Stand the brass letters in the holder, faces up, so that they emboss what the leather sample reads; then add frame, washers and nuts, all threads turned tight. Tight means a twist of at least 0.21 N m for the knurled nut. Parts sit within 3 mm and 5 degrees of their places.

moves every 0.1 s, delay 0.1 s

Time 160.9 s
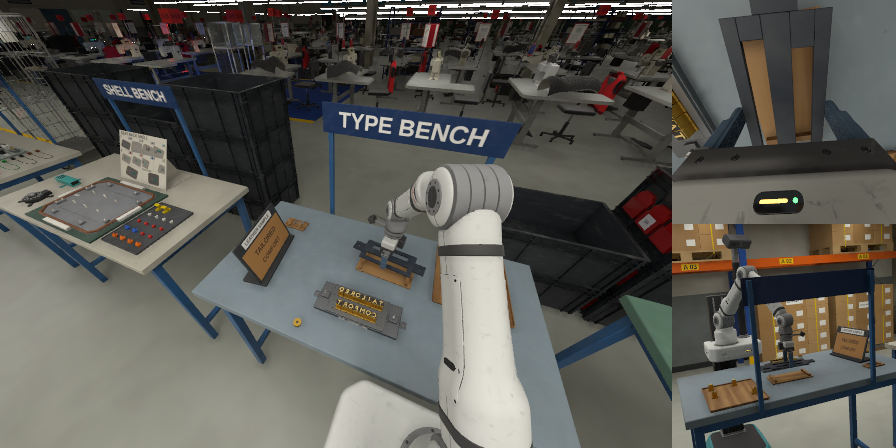C541 R549668393500600500555499584100e547548323 E523542

R487495482500536501500
R487499481500536501500
R487499481499536500500
R487499482499536500500
R487498482500537500500
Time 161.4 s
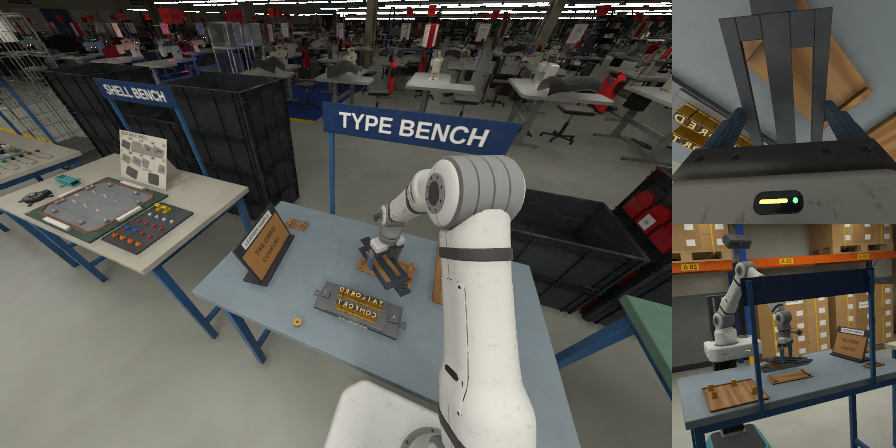C541 R542666383500600500595500533100e544542317 E523542

R487498481500537500500
R487499481500536500500
R486499482500536500500
R487499482500536500500
R487498481500536500500
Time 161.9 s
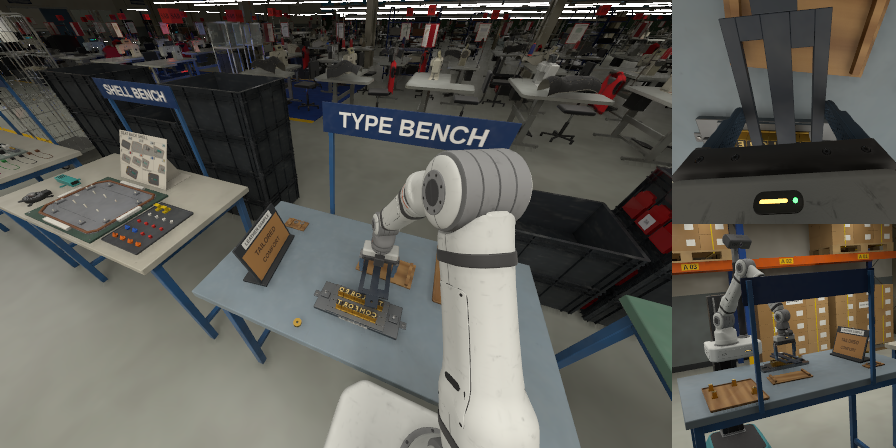C541 R535666374500600500594500467100e540538312 E523542

R487498481500537501500
R487499482500537501500
R487499482499536500500
R487499482499536500500
R487499481500537500500
